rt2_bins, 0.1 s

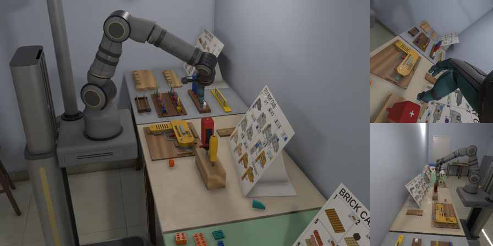R 437 -8 276, 1 1 -100, 21 98 1, 56, tips 12 4 105, 20 73 106, 6 73 105. Base. Camera 91 -1343 901, 18 87 -46, 98 -21 -1

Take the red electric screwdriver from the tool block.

0 130 117 124 126 128 136 78 128 128 128 128 128 128 128 128 128 128 128 128
